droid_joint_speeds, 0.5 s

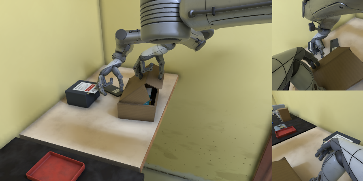R joints 56 19 -31 37 84 -64 -15, 754 -107 72, -39 43 -81, 83 54 -11, 58, tips 12 13 134, 25 89 135, 8 86 135, -11 43 71. L joints 81 14 -96 98 44 -85 119, 585 -130 164, -3 0 -100, -99 -15 3, 63, tips 12 -12 134, 26 -91 135, 7 -91 135, -11 -44 68. Torso joints 931. Base. Camera 378 637 544, 29 -82 -50, -94 -33 -1

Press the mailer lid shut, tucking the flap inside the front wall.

[0.02, -0.01, 0.00, -0.05, 0.01, 0.00, -0.03, 0.38, 0.000, 0.000, 0.000, 0.000, 0.000, 0.000, -0.003, 0.004, 0.000, 0.000, 0.000, 0.000, -0.05, -0.11, -0.25, -0.07, -0.44, -0.14, 0.24, 0.59, 0.001, -0.009, -0.002, 0.000, 0.007, 0.000, 0.000, 0.009, -0.001, 0.000, -0.002, -0.007, -0.001, 0.000, 0.000, 0.000]
